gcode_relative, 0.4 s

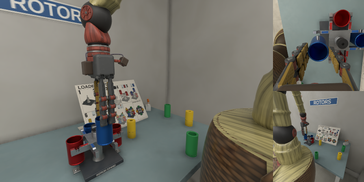R 333 353 208, -1 0 -100, 97 26 -1, 51. Base. Camera -45 396 349, 91 -38 -18, -39 -92 -2

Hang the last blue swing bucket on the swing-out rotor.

G91 G1 X0.4 Y1.6 Z-5.2 A-0.3 B-0.4 C0.0 S45.7
